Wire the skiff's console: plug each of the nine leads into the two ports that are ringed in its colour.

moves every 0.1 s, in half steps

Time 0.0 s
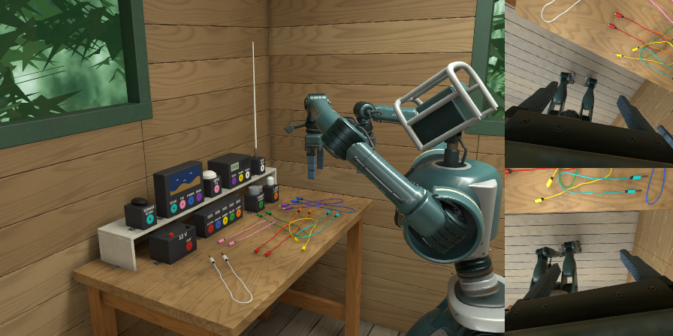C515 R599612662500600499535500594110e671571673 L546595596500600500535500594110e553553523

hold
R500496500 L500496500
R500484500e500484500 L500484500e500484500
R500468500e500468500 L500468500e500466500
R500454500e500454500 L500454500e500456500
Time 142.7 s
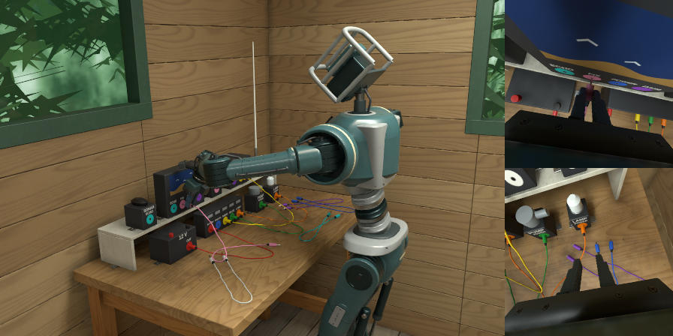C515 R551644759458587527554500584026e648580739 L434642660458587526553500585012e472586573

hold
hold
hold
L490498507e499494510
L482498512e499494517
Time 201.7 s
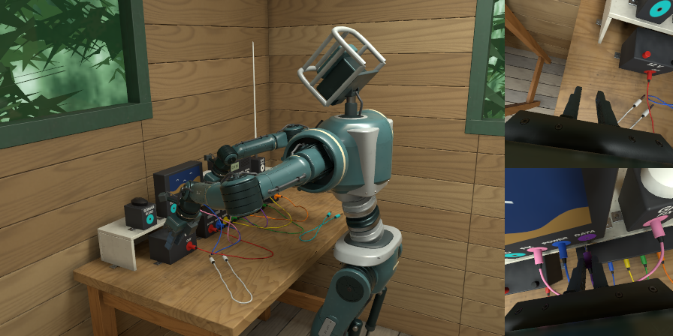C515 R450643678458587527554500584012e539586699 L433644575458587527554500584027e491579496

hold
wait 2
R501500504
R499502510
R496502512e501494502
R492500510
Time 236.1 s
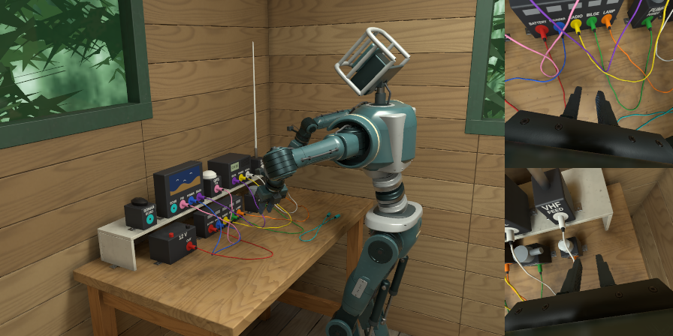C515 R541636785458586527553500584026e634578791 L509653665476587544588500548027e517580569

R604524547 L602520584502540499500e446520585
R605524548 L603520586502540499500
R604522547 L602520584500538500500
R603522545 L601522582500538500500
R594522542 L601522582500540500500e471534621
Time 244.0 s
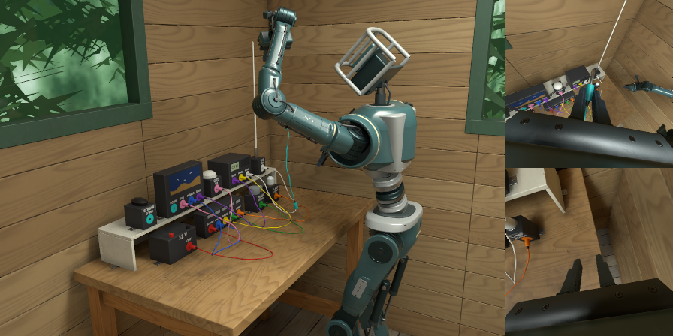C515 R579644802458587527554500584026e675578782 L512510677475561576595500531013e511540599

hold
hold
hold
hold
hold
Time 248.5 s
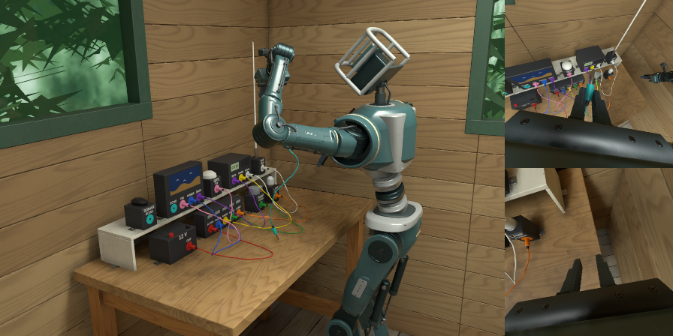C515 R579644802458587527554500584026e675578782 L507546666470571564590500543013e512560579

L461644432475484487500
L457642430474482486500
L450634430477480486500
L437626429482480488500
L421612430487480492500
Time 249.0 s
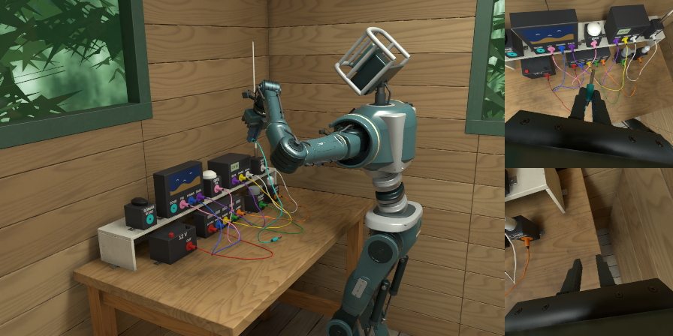C515 R579644802458587527554500584026e675578782 L494582648470585544582499557013e524573561

L406600428492478495500
L394592428493478497500
L388588427496478498500
L387586428499476498500
L387586428497476499500
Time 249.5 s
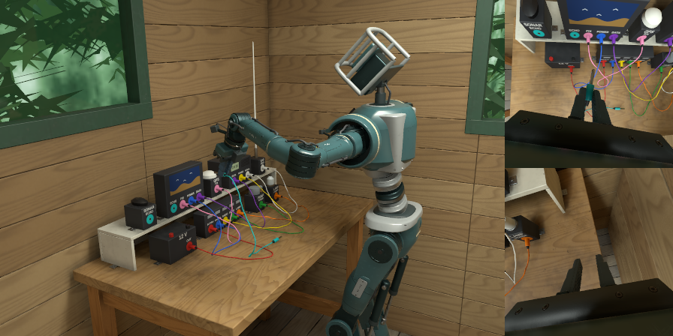C515 R579644802458587527554500584026e675578782 L467607629467588533569499572013e532575554

L385586429497478499500
L384586432499478498500
L386586443500480500500
Re500502500 L391584461501482502500e451520546
L396578491500488504500e444524558
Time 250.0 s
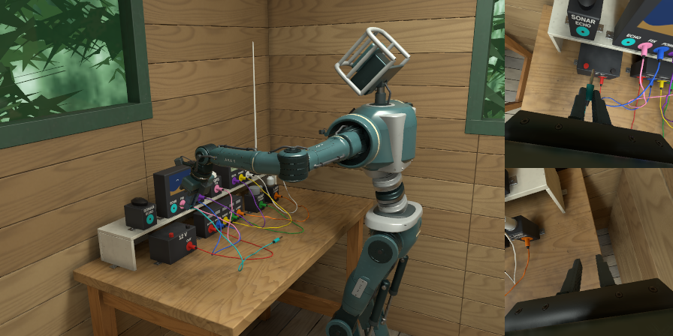C515 R579644802458587527554500584026e675578782 L439630612463589526555499583013e524579561

L402566518503494508500e439526568
R500500500 L417554534504500507500
L432536539504500507500
L457518533
L475506524502500503500
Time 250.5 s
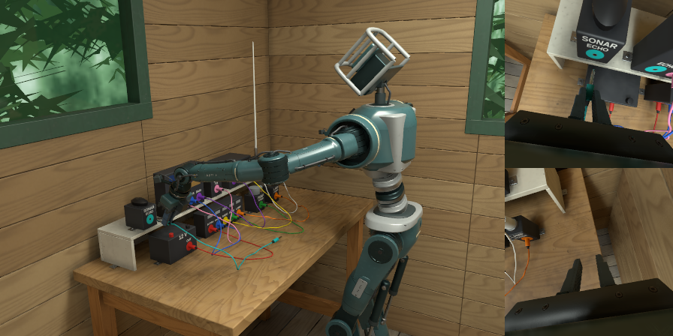C515 R579644802458587527554500584026e675578782 L420643617459587526554500584013e512585577

L487498513
hold
hold
hold
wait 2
L494498499
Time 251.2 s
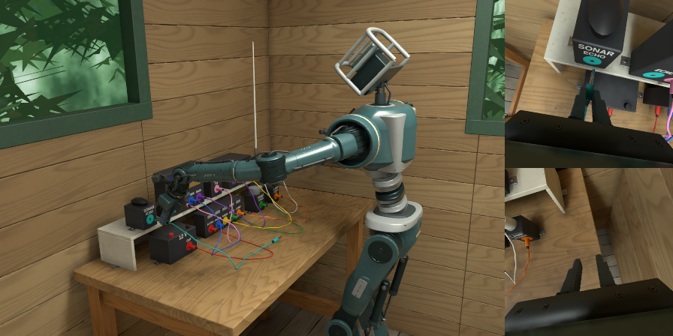C515 R579644802458587527554500584026e675578782 L418643619458587527554500584013e511586578

L489498498500498500500
L486498500
L483498506500498500500
L480498513
L478498514
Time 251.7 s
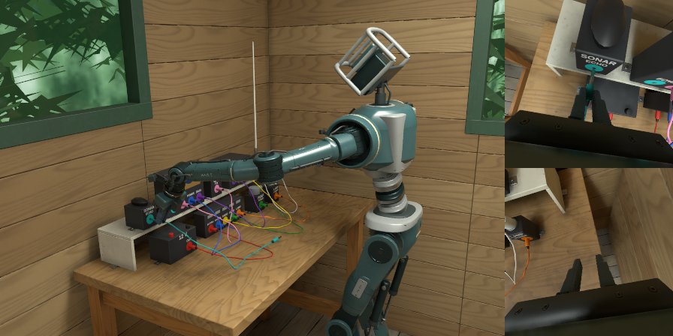C515 R579644802458587527554500584026e675578782 L414642620458587527552500585013e509586583

L477500515
L475500516
L475500516
L476500518
L473498520
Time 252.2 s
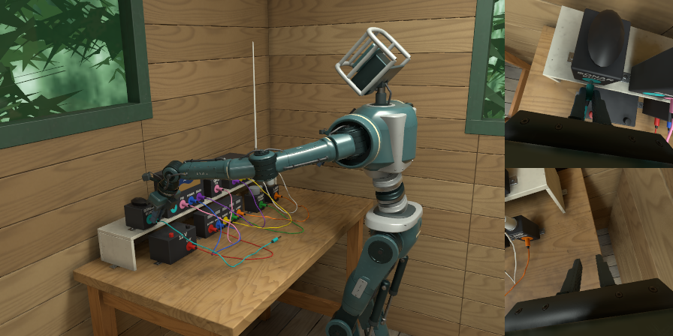C515 R579644802458587527554500584026e675578782 L410642623458587526553500585013e505587593

L470496524
L477496520
hold
hold
hold
hold
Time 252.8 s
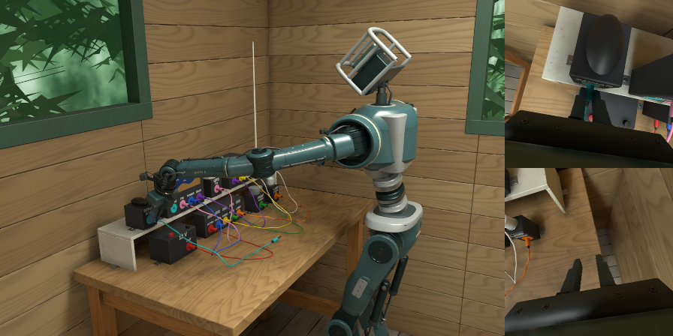C515 R580644802458586527554500584026e675578782 L408642623460588525553500585013e503587599

L486498511
L493498507
L498500504
L501500502503500505514
hold
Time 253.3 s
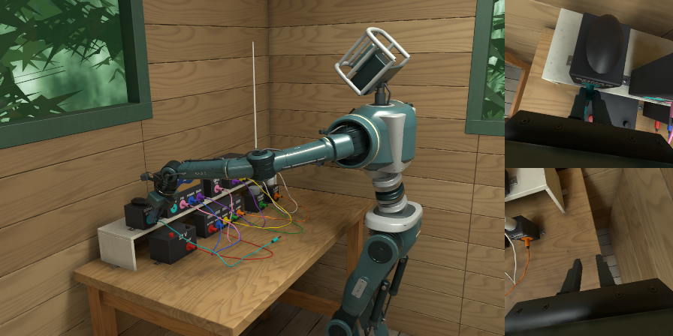C515 R579644802458587527554500584026e675578782 L408642624458587526553500585018e504587594

hold
hold
L501500497
L504494495
L512488492
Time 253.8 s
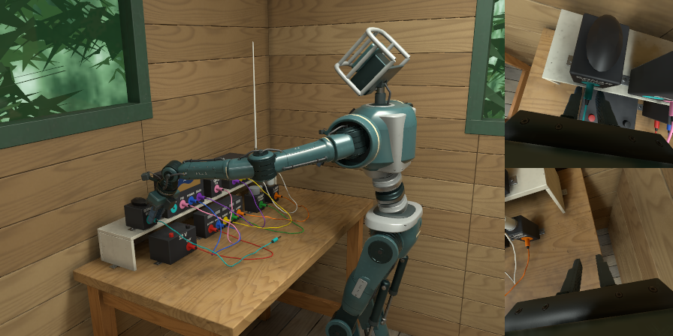C515 R579644802458587527554500584026e675578782 L409641623457587526552500585027e505587593

L530482490500506500500
L549480492500512500500
L573490503500524500500e537484421
L593504518500536500500
L610522534500548500500
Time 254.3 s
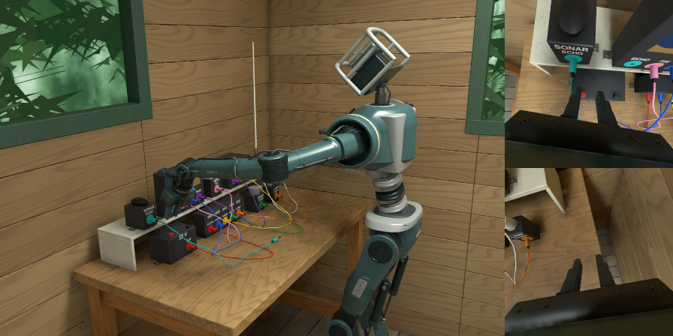C515 R579644802458587527554500584026e675578782 L426640625463586534568501573027e512584576

L618532545502556499500
L623538549501560497500
L623538549502560499500
L625538550500560500500
L624538548500560500500
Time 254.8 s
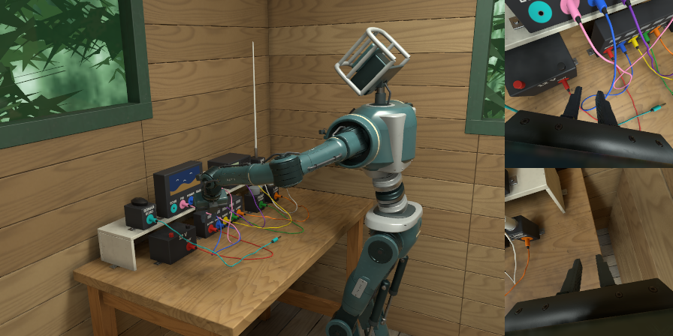C515 R579644802458587527554500584026e675578782 L458649637485587548596501529027e521584565

L624540548502562499500
L622538545502560499500
L624538544500560500500
L624538544499560498500e494506506
L623538542501560497500
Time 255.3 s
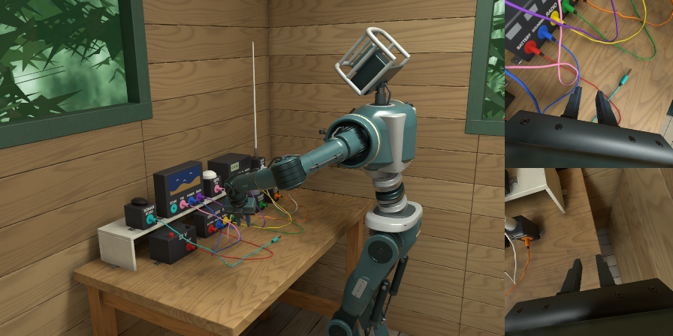C515 R579644802458587527554500584026e675578782 L490659649512587548597500475027e522586564

L621536543502558499500
L612534537500552500500
L593528530500546500500
L566520521500534500500
L540514514500520500500
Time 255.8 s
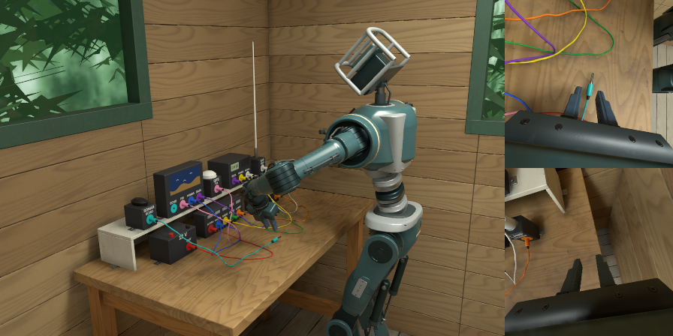C515 R579644802458587527554500584026e675578782 L514666657530587540579500439027e519591569

L519506507500508500500
L506502501
hold
hold
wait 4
L499508498
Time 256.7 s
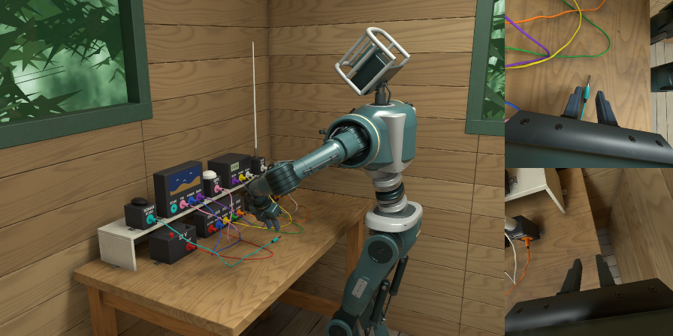C515 R579644802458587527554500584026e675578782 L515667657531587539578500438027e518592570

L499518498500498500500
L500534500500496500500
L500544500500496500500
L500548500500496500500
L500542500
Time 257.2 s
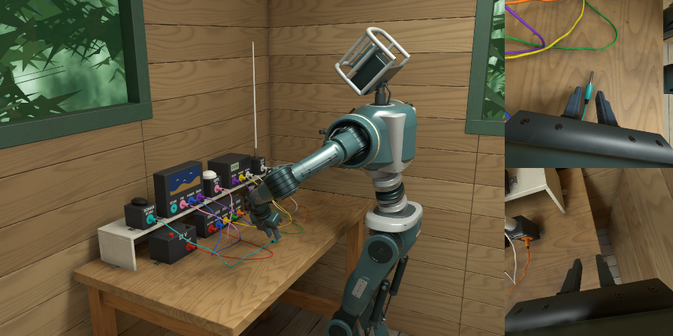C515 R579644802458587527554500584026e675578782 L515677657530587540580500440027e518595571

L500532500500498500500e495508510
L500520500500498500473
hold
hold
hold
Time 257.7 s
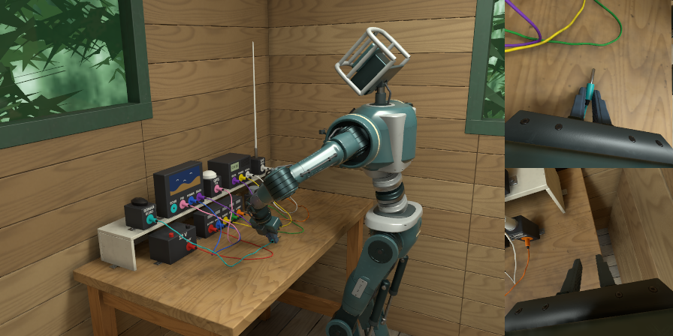C515 R579644802458587527554500584026e675578782 L515680657529586541581500441013e517596573

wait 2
L500502500
L500494500
L500482500
L500456500500496500500
L498432501500490500500
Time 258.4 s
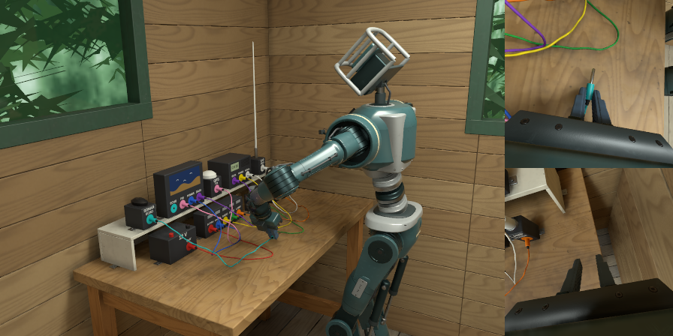C515 R579644802458587527554500584026e675578782 L515674657529587541582500443013e518594571

L493410500500482500500
L484398498500472500500
L465406490499460498500
L440424481499450498500
L410448472500442500500
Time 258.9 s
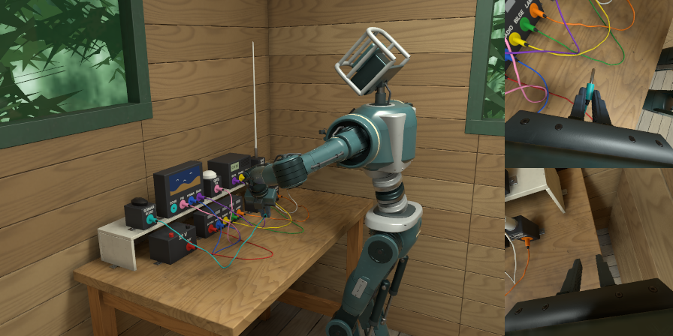C515 R579644802458587527554500584026e675578782 L505651655514587548596500473013e523584562

L389468465500436500500
L377478461500434500500
L375482457500434500500
L372482454500432500500
L374482456500432500500
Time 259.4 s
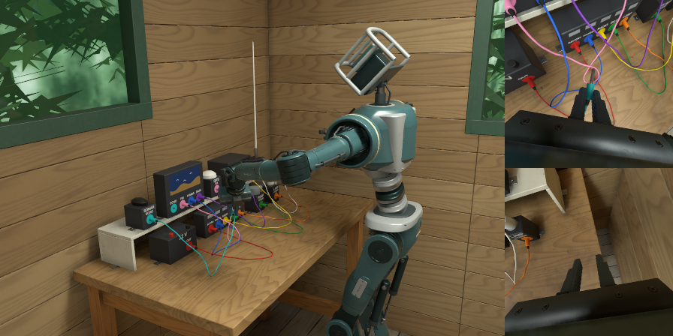C515 R579644802458587527554500584026e675578782 L473646643485587547595499533013e526581559

L375482462499434503500
L377484472498434501500
L384488494500436500500e459512543
L393492515500442500500
L410494530498456501500
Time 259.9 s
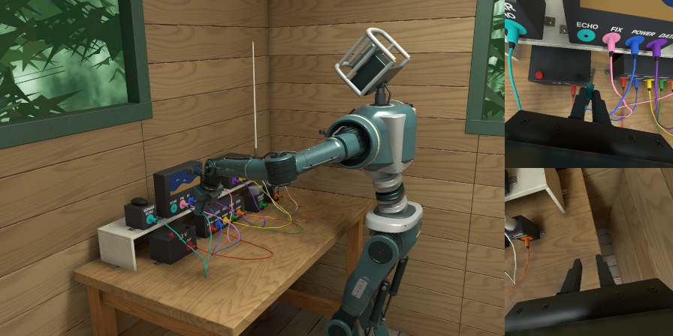C515 R579644802458587527554500584026e675578782 L443642640462587532563499577013e518584568

L430500536498468501500
L458502527498482501500
L478502517
L490502507
hold
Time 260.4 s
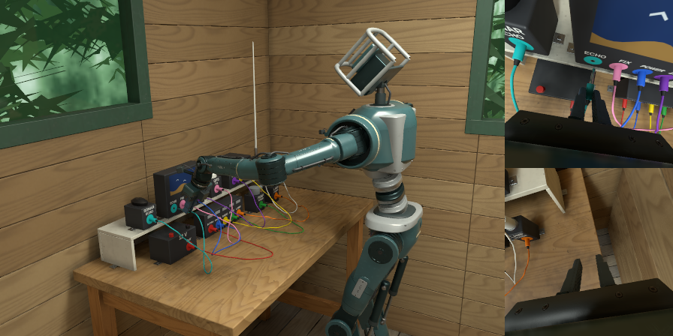C515 R579644802458587527554500584026e675578782 L435643645458587527554500584013e511587579

L501500502500500500500
hold
hold
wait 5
L496500498500498500500
L492500498
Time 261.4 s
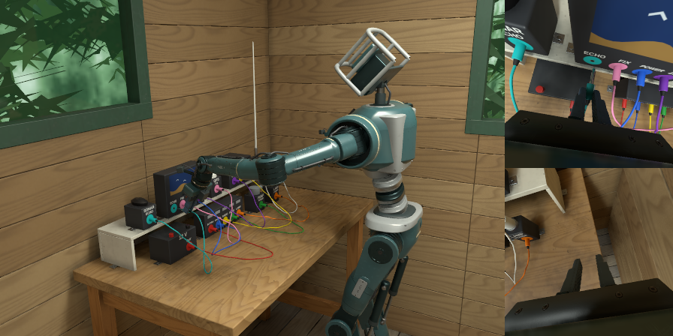C515 R579644802458587527554500584026e675578782 L435643645458587527554500584013e511587579

L487500501500498500500
L484498505
L482498509
L480498513
L477500515
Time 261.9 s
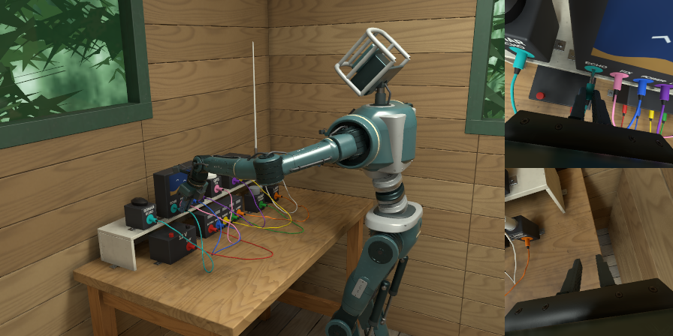C515 R579644802458587527554500584026e675578782 L430642647458587526553500585013e509588583

L478500517
L478500517501500502500
L474498519
L471498521501500502500
L466496524
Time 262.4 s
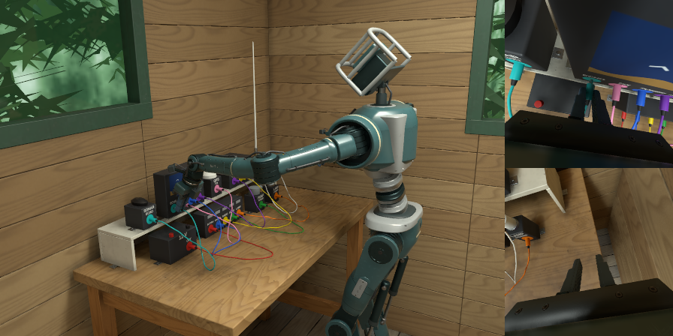C515 R580644802458586527554500584026e675578782 L426642649459588525553500585013e506589589

L473496520
hold
hold
hold
L488496510
L494498506
